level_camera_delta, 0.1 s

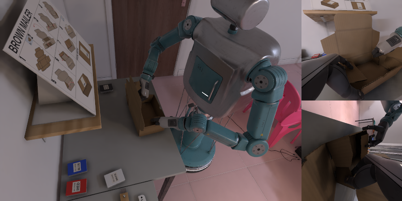R -29 770 695, -67 71 -21, 37 7 -93, 0, tips 19 39 124, 17 50 124, 7 45 63. L 113 756 554, -26 78 56, 96 15 23, 48, tips 13 -3 125, 20 -88 126, 6 -44 68. Base. Camera 822, 6 73 68, 100 -9 0

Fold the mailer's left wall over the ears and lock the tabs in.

R501504499500500499500t505528487i505477487m500500500 L499512494486489486501t502500500i495498500m500500498 B500500500
